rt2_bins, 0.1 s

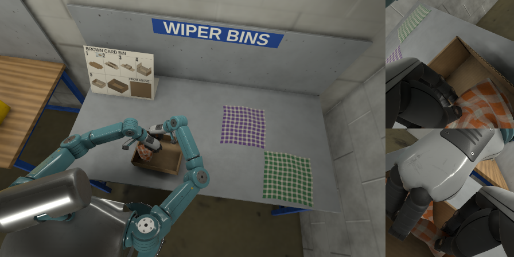R 521 -118 924, -12 10 -99, 2 99 10, 0, tips 16 35 125, 20 49 125, 4 49 126. L 455 -121 925, 0 10 -100, 1 100 10, 0, tips 16 -41 122, 21 -57 124, 4 -56 124. Base. Camera 108 -361 1978, 44 5 -90, 20 -98 5

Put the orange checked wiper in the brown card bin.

0 128 125 124 128 128 128 255 128 128 128 128 128 128 128 128 128 127 125 124 129 127 128 255 128 128 128 128 128 128 128 128 128 128 128 128
